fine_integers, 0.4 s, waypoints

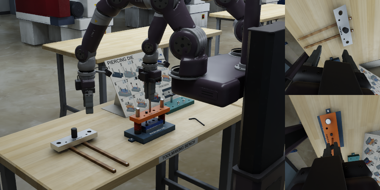R 377 38 176, 0 1 -100, 100 -1 0, 12. L 452 316 185, 1 0 -100, 85 -52 1, 70. Base. Camera -702 1198 736, 66 -68 -33, -72 -69 0
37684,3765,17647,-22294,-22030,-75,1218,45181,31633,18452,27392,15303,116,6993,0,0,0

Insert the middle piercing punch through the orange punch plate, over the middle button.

37720,3809,16985,-22284,-22041,-61,45,45185,31647,18439,27395,15305,117,6993,-6,6,2
